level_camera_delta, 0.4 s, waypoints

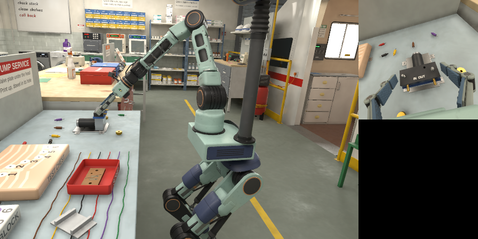R -384 352 1212, -69 72 -10, -14 0 99, 124. Base. Camera 455, 1 31 95, 100 -5 0

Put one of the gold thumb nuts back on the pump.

R513467490506494494500 B500500500
